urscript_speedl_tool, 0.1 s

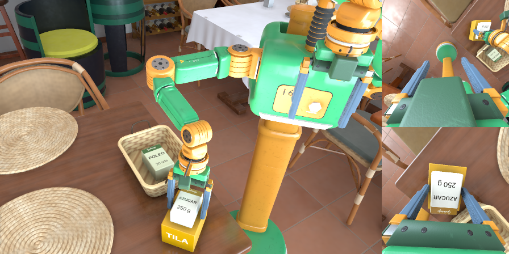R 17 631 454, -6 99 -16, -95 -1 33, 80. L 253 312 439, 0 100 0, -97 0 25, 80. Camera 724, 3 62 78, 100 -4 0

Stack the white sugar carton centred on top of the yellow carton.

speedl(in_tool([0.005, 0.007, -0.044, 0.00, 0.00, 0.00]), a=5) # right
rq_move(1) # right
speedl(in_tool([-0.004, -0.003, -0.002, 0.00, 0.00, 0.00]), a=5) # left
rq_move(0) # left
